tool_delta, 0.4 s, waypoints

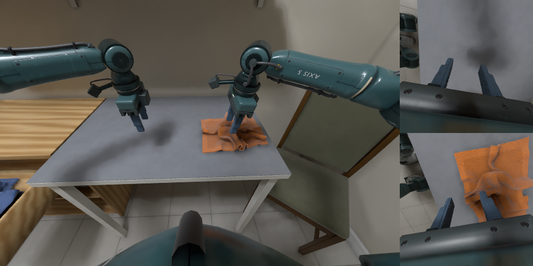R 107 290 376, -11 99 10, -6 -11 99, 51. L -196 289 386, 0 99 10, -5 -10 99, 50. Base. Head -3 41. Camera 604, 0 66 75, 100 0 0

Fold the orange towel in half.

R500500500 L500500500500500500500 B509484500
